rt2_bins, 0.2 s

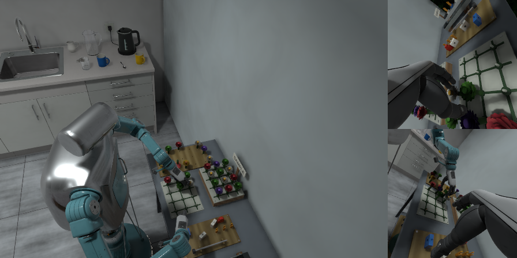R 412 -186 193, 5 25 -97, 19 95 26, 96, tips 15 -12 123, 21 106 124, 4 106 125. L 435 143 92, 21 22 -95, -76 65 -1, 53, tips 15 -12 124, 21 -81 126, 4 -80 125. Base. Camera 343 -749 1424, 11 70 -70, 99 -9 6

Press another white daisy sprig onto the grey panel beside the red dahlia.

0 128 128 128 128 128 128 0 128 128 128 128 128 128 128 128 128 140 157 137 129 128 139 109 128 127 128 128 128 128 128 128 128 128 128 128
